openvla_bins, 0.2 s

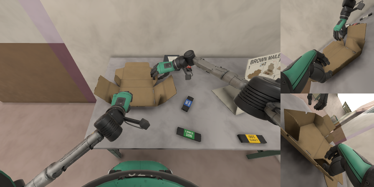R 110 -100 681, -25 39 89, -97 -7 -25, 19, tips 15 33 122, 21 65 124, 4 69 125, -12 70 121, -27 72 109. L -54 52 511, 5 28 96, -11 95 -28, 22, tips 15 -30 123, 21 -66 124, 4 -69 124, -12 -70 122, -27 -72 109. Base. Head 0 46. Camera 1317, 0 -62 -78

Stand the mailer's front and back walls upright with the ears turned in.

126 130 133 128 128 128 81 128 127 128 128 129 128 128 128 128 128 128 128 128 128 128 129 134 143 128 128 126 80 127 131 129 128 125 129 128 128 128 128 128 128 128 128 128 128 128 128 128 128
